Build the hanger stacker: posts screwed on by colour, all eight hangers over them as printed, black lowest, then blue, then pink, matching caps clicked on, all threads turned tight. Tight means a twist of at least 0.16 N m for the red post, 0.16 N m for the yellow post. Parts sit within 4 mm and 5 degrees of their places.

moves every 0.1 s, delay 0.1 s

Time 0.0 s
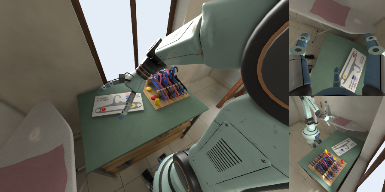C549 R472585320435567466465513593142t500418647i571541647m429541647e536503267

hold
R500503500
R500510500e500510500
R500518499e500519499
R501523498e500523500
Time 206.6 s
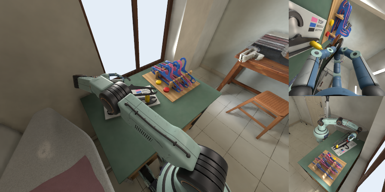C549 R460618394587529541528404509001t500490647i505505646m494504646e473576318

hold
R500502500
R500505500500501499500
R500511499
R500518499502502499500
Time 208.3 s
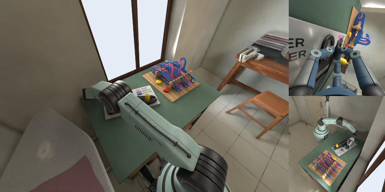C549 R459650393572547551558418495002t500488648i506504646m496505645e474572317

hold
hold
R500500500500500501500
hold
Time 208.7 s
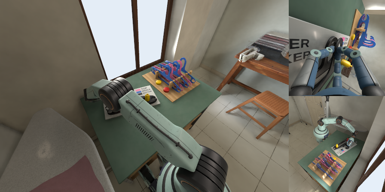C549 R459652393568551552562422495002t500487648i507504646m497505644e474570317

Rt500513494i488493492m509492494
Rt500504498i496498498m503497498
Rt500499500i501501500m499501500
Rt500497500i502502500m497502500
Rt500496499i503503499m495503500
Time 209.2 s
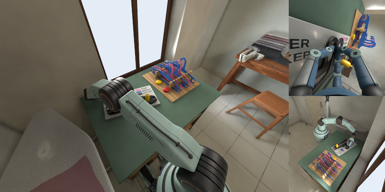C549 R459652393568551552562422495004t500485648i508504647m496505645e474570317

Rt500495498i506504500m492503501
Rt500496498i506504500m491503502
Rt500499499m493501502
R498500500t500501500
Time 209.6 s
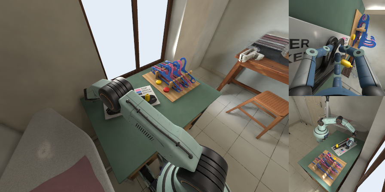C549 R459652393568552552563422495017t500480647i513508646m489509645e474569317

R495500499t500502500
R492502498
R491504497m499500500
R491504497
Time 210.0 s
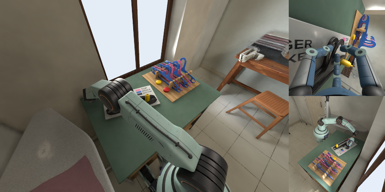C549 R457652392568552552563422495021t500480647i516509646m485509646e474571317

R493503498
R496502499t500501500
R500501500
R505500502
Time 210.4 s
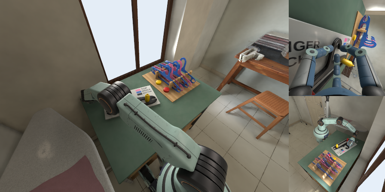C549 R454653391568552552563422495020t500481647i516509646m485509646e472574316

R509500504
R509500504
R506500503
hold
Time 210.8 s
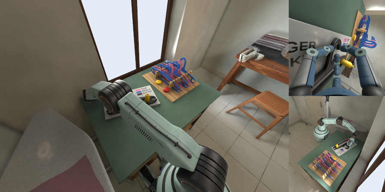C549 R457653393568552553563422495020t500482647i516509646m485509646e473572317

hold
R499497499
R498493499
R498486500500500501500
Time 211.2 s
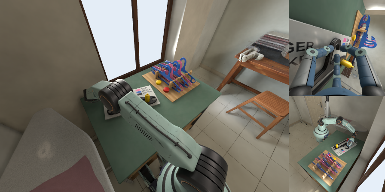C549 R458653393568552552563422495020t500482647i516509646m485509646e474572317

R500479503499499502500
R508474510497496506500
R519471517495493509500
R533473523494490513500
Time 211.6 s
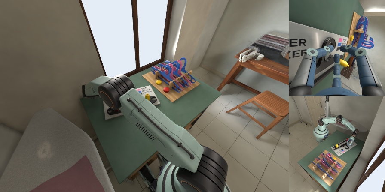C549 R458645395564555553566425499020t500482647i516509646m485509646e477563317

R545479527494488517500
R551485526494487519500
R553489523495486520500
R552492520498485520500
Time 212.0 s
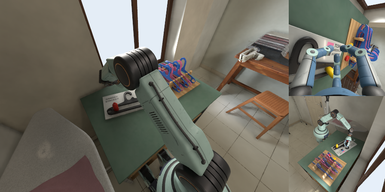C549 R475636406540573556580443517020t500482647i516509646m484509646e497539317

R551494516500485519500
R550494513502486518500
R549494510503486518500
R549494508505486518500
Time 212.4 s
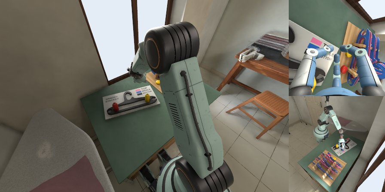C549 R497634413505580560587467536020t500482647i516509646m484509646e517525315

R548493506508487518500
R547493503509488518500
R548492502511489518500
R548492500513489518500
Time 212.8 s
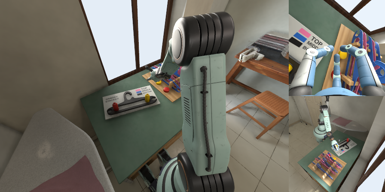C549 R518630416472570566585487551020t500482647i516509646m484509646e533522316

R549492499516490519500
R550492500518491519500
R550493501520492520500
R546494505521494520500
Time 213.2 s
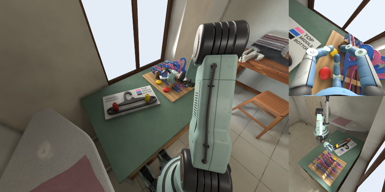C549 R539626416446543572579497561020t500482647i516509646m484509646e550528325

R542497508521495519500
R531501511519497516500
R518504512515498513500
R505504512509499508500
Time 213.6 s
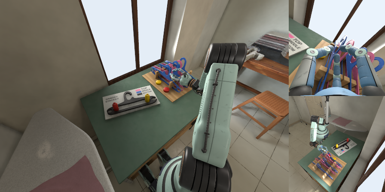C549 R556623419434504575575499566020t500482647i516509646m484509646e568546336

R498503510504499504500
hold
hold
hold
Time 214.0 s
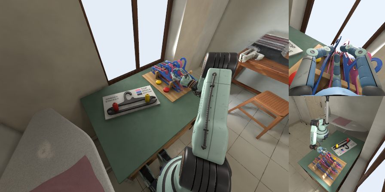C549 R558624423433492574574499567020t500482647i516509646m484509646e571554340

hold
hold
R500501501
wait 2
R499500500
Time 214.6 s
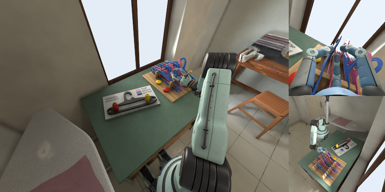C549 R557624423433492574574499567020t500482647i516509646m484509646e571554340

hold
R500500500
R499500502
R496500506
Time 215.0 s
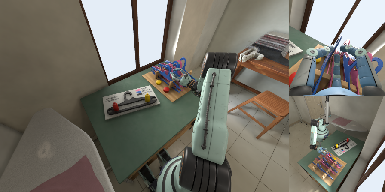C549 R557624423433492574574499567020t500482647i516509646m484509646e570554340

R492500510
R490500513
R491499512
R493499508
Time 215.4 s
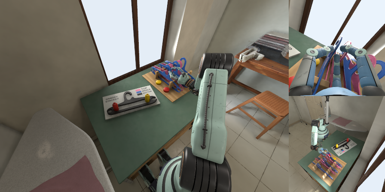C549 R554624428433492574574499567020t500482647i516509646m484509646e568555342

R496499504
hold
R500500501
hold
Rm500501500
Rt500505500i496498500m504499500
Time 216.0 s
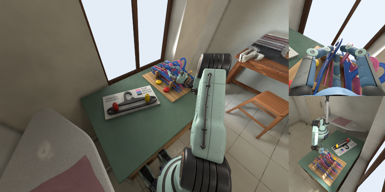C549 R552624429433492574574499567020t500482647i516509646m485508646e567556342

hold
Rt500505500i496498500
Rt500505500i496497500m504498500
Rt500505500i496497500m504498500
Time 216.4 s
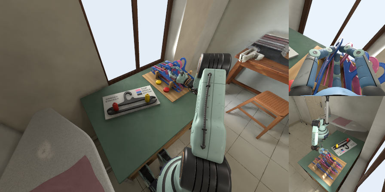C549 R552624429433492574574499567011t500487647i512507647m488507646e567556342

Rt500501500i496497500m504498500
Rt500500499i495497499m499500500
Ri494496499m499500500
hold
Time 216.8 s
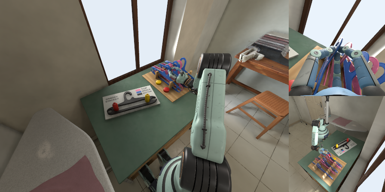C549 R552624429433492574574499567007t500487647i508506647m490506647e567556342

Rt500505498i496497497m505497498
Rt500510495i491494493m511493494
Rt500515493i486491489m516490490
R500499500m515491490
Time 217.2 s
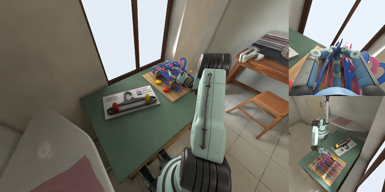C549 R552624429433492574574499567002t500488647i505504646m493505646e567556342

R500496500t500514493
R500488500
R500479500
R500469501i487490490
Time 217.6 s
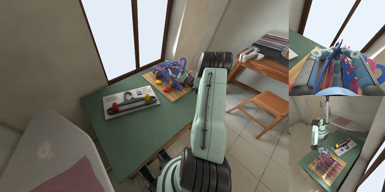C549 R552620429433492574574499567001t500489646i505505646m493505645e567554341

R499459502500499500500
R495451505
R491447511
R487447516
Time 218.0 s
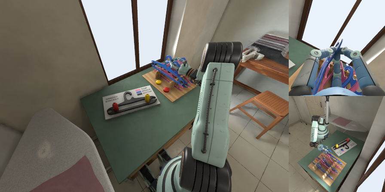C549 R551601431432492573573499568001t500489646i505505646m494505645e564543336

R484449519499501499500
R479455520497502495500
R474463517494504490500
R471476513491507486500
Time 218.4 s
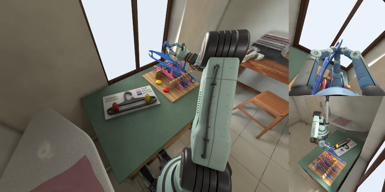C549 R543581440433499575575498567001t500489646i505505646m493505645e556533328

R467488509490511481500
R464498507491513478500
R460504506492513477500
R457507505493514478500
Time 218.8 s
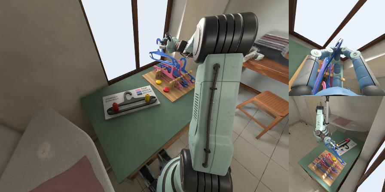C549 R529577444450527582581483556001t500489646i505505645m493505645e544522318

R456509504494514479500
R455510502494514479500
R456509500495514480500
R457510496496514481500
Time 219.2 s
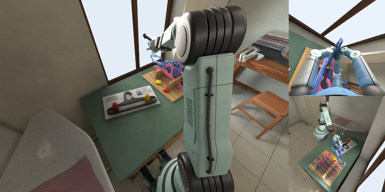C549 R510582446479546586582460541001t500489646i505505645m493505645e532519311

R458511492496514482500
R460512488495514481500
R461512485495515481500
R462514480495516481500
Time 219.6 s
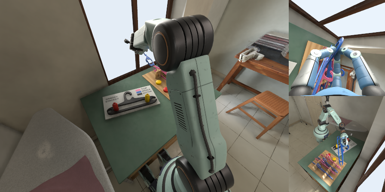C549 R492586442510553584575440528001t500489646i505505645m493505645e520522312

R464515476495517481500
R466517470495517480500
R467520464494518480500
R469523459494518481500
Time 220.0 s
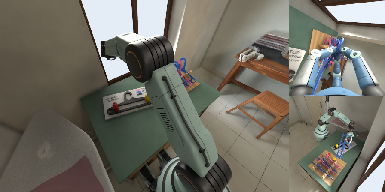C549 R477593429545550574560422517001t500489646i505505645m493504645e503533316

R471526454494519481500
R473529452495518481500
R476533452495517483500
R482535458496515486500
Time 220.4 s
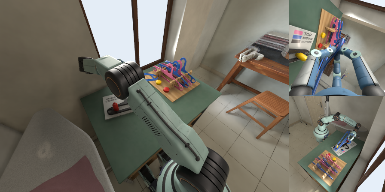C549 R465604408574539554540409511001t500489646i505505645m493504645e484553318

R488533467497511489500
R493527478498507492500
R497519489499504496500
R500512496500502498500
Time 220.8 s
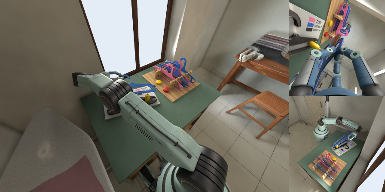C549 R460616395586529542528404510001t500489646i505505645m493504645e474572318

R501505499500501499500
hold
hold
R501502500500501500500
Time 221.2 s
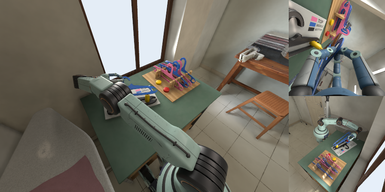C549 R460618394587528541527404509001t500489646i504505645m493504645e473576318

R501505500500502501500
R501510500500503501500
R502516500501503501500
R502522499504503500500
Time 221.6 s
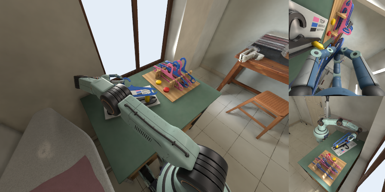C549 R461622394588529538528404508001t500489646i504505645m493504645e472579318

R501526498506503500500
R500528498507502502500
R500528498508500504500
R499527498507498508500
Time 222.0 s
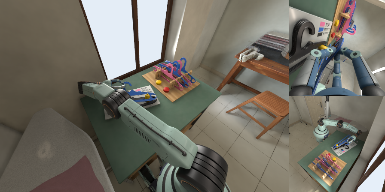C549 R462633393589527538530405498001t500489646i504505645m493504645e472587319

R498524499505496511500
R498521499503494514500
R498520499502494516500
R498518498502494515500
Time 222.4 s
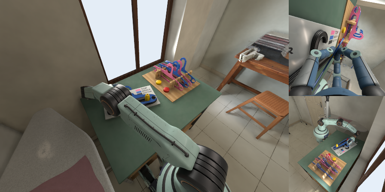C549 R461644393580539546547412494001t500489647i505504645m494505645e472580318

R498516499502495513500
R498511499501496510500
R499507500500498507500m511491492
R500503500500499504500
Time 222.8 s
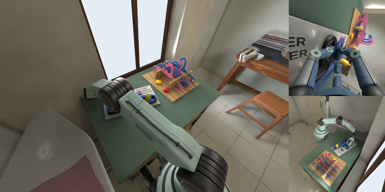C549 R460650392569550552561421495001t500488647i506503645m496505644e474570317

Rm510490493
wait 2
Rt500508496i492496496m505495497
Rt500501500i499500500m501500500
Rt500498500i502501500m498501500
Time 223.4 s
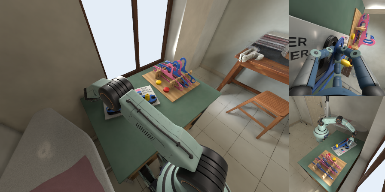C549 R460651393568552552562422495002t500487648i507503646m496505644e475568317

Rt500497500i503502500m496502500
Rt500495499i506504500m493503501
Rt500496498i506504500m492502502
Rt500498498m492502502
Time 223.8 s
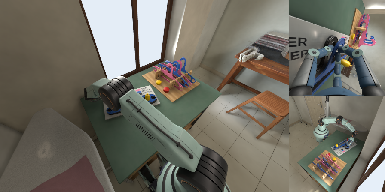C549 R460651393568552552563422496013t500482648i511506646m491508645e475568317

R497500499t500500499i503502500
R493500498t500501500
R491502498i501501501
R490504498t500501500
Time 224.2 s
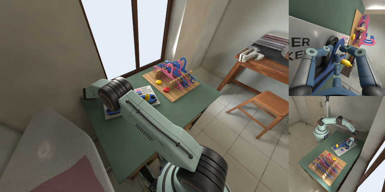C549 R458651392568552552563422496020t500481647i515508646m485510646e474569317

R491504497
R492503497m500499500
hold
R500501501
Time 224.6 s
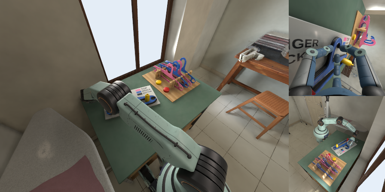C549 R454652391568552552563422496020t500481647i515509647m484509646e472573316

R505500503
R509500503
R508499503
R506500503
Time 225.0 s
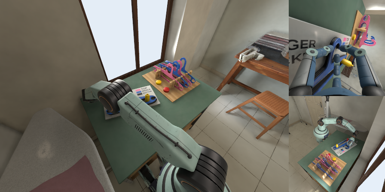C549 R457652392568552552563422496020t500481647i515509647m484509646e473572316

hold
hold
hold
R501500500
hold
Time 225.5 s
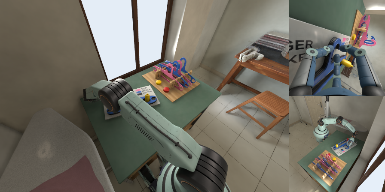C549 R458652393568552552563422496020t500482647i515509647m484509646e474571317

R501500500
R501500500
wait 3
R499498500t500501500
R498494500
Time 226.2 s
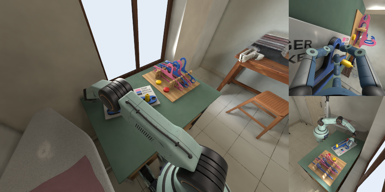C549 R458652393568552552563422496020t500481647i515509647m484509646e474571317

R497486500
R499479502499499501500
R508472508499498503500
R518467515498497505500
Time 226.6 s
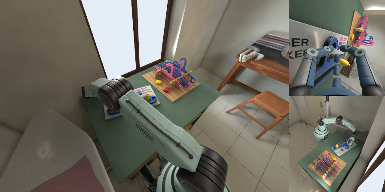C549 R457647393567553552563423496020t500482647i515509647m484509646e475567316

R531466521497495507500
R542469526497494509500
R550473528498493511500
R554478528498492512500
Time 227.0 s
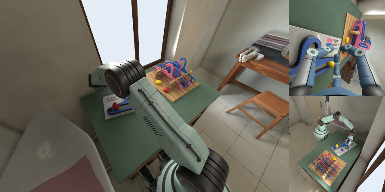C549 R470633402558561554571430504020t500482647i515509647m484509646e488548317

R557480526499491513500
R558482524500490514500
R559484522502489514500
R559485519503489514500
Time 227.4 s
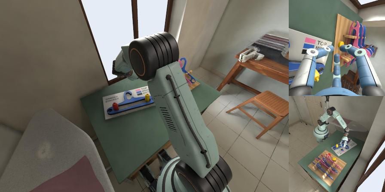C549 R493625414537571560582445515020t500482647i515509647m484509646e508529315

R560486516504489514500
R561486514505489514500
R560487511506489514500
R560488509507488515500
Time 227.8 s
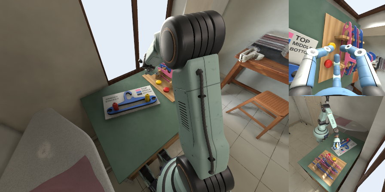C549 R519619421511573567589462527020t500482647i515509647m484509646e525519311

R558490507508488515500
R556492505509489515500
R553494505511489515500
R552497505512488516500
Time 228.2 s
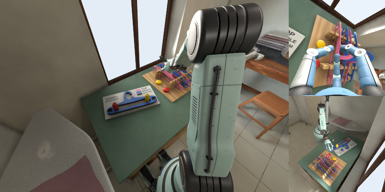C549 R544614425483564575590479538020t500482647i515509647m484509646e540518312

R549502506514488517500
R546506507515487518500
R542510509517488519500
R537515510517489519500
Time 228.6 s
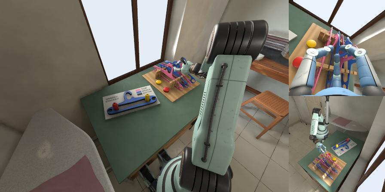C549 R565614427455541580585492552020t500482647i515509647m484509646e559528323

R529519513518489517500
R520520514517491515500
R510519515514493513500
R501516515511495510500
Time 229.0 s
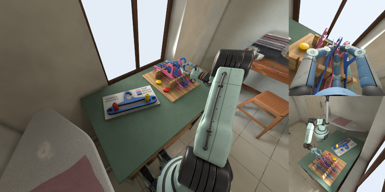C549 R578620432437507577577499563020t500482647i515509647m484509646e578552336

R495510512507497506500
R493506509
R495503505501500501500
hold
